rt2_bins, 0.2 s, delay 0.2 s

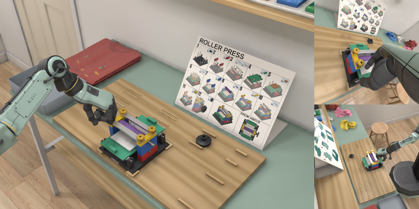R 488 141 156, -2 2 -100, 86 -52 -3, 17, tips 19 31 149, 20 82 150, 8 52 88, -13 49 79. Base. Camera 174 -765 965, 40 67 -62, 84 -54 -4

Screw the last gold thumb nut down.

0 127 136 128 128 128 128 217 128 128 128 128 128 128 128 128 128 128 128 128 128 128 128
